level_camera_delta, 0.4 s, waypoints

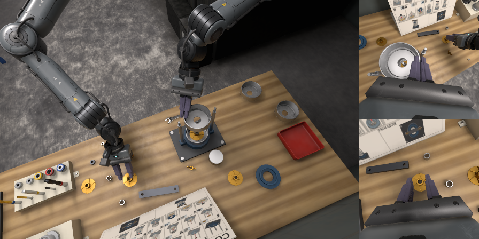R -267 765 123, 12 77 -63, -98 0 -18, 33. L -25 590 296, -15 77 -63, -97 0 23, 5. Base. Camera 821, -6 90 42, 100 7 0

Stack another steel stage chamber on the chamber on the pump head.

R503526487499506499500 L500569500500500499495 B500500500
